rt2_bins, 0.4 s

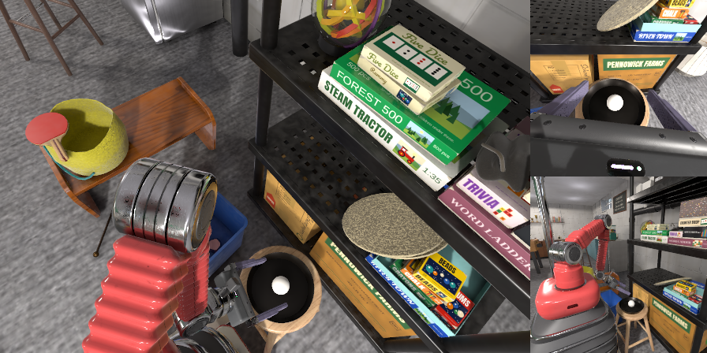R 449 110 635, 79 -18 -59, -23 -97 -1, 128. Camera 289 22 1567, 34 35 -87, 78 -62 6

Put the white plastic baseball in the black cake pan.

1 128 128 128 128 128 128 0
